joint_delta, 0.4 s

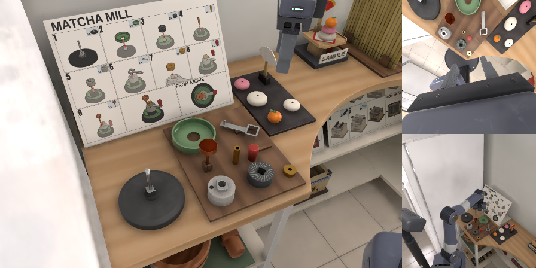R joints 40 17 76 0 87 -37, 374 -261 298, -1 0 -100, -4 -100 0, 54. Torso joints 516. Camera 453 244 596, 9 -70 -71, -99 -14 1

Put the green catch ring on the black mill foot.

R434640442502415600470
